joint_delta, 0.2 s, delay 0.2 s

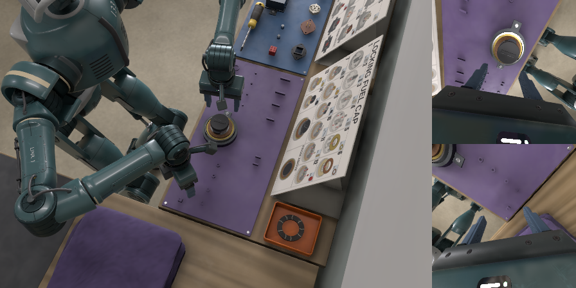R joints 106 56 -102 113 -81 88 6, 419 -238 104, 1 1 -100, 77 -64 0, 81. L joints 95 16 -88 93 -85 94 -5, 437 7 108, 0 1 -100, -99 -14 0, 68. Torso joints 320. Base. Camera 696 -619 1182, -19 42 -89, 93 36 -3

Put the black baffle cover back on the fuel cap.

L510636515585515524451500 B500500500
